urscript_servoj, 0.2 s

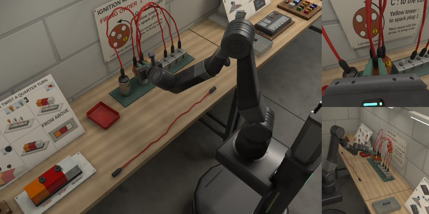R joints -27 28 107 -110 42 134, 625 156 162, 90 -24 -37, -26 -96 0, 15. Torso joints 385. Base. Camera -219 813 1118, 47 -43 -77, -70 -72 -3
servoj([-0.4686, 0.4843, 1.8668, -1.9183, 0.7255, 2.3449])
rq_move(220)
set_torso([0.385])
set_base([0.000, 0.000, 0.0000])

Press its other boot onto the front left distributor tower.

servoj([-0.4601, 0.5152, 1.8825, -1.9652, 0.7332, 2.4031])
rq_move(254)
set_base([0.000, 0.000, -0.0005])
